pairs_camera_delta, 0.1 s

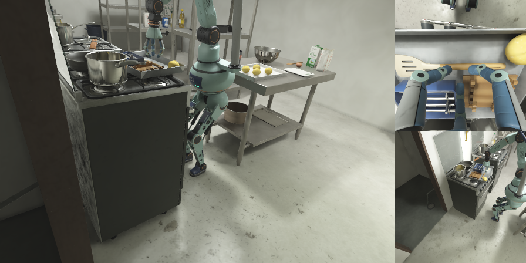R -252 -445 1398, -10 87 48, 23 49 -84, 38, tips 0 -27 147, 23 13 146, -23 13 146. Base. Camera 1314, 10 -87 -49

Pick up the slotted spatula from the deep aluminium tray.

position x=-1 y=+17 z=+11 grip=+1 thumb thumb_x=+0 thumb_y=-1 thumb_z=+0 index index_x=+0 index_y=+0 index_z=+0 middle middle_x=+0 middle_y=+0 middle_z=+0
